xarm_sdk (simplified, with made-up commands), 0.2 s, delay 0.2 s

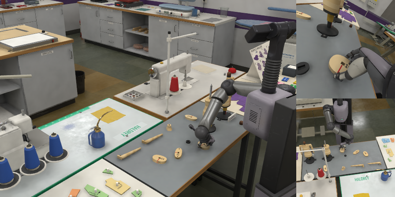R 368 44 773, 42 -5 -91, -10 -99 0, 36, tips 13 4 105, 13 70 105, 5 37 61, -9 34 54. Base. Camera -719 1153 1795, 75 -50 -43, -55 -83 0
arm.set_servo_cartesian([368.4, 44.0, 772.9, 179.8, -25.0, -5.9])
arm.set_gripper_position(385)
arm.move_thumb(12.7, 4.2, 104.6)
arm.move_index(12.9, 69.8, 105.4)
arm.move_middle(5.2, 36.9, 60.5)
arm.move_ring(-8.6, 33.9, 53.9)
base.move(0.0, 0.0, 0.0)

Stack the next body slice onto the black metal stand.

arm.set_servo_cartesian([374.6, 39.1, 803.8, 180.0, -23.8, -1.3])
arm.set_gripper_position(227)
arm.move_thumb(13.7, 27.2, 102.6)
arm.move_index(14.2, 47.6, 101.4)
arm.move_middle(5.2, 36.9, 56.3)
arm.move_ring(-8.6, 33.9, 51.1)
base.move(0.2, -0.2, 0.0)
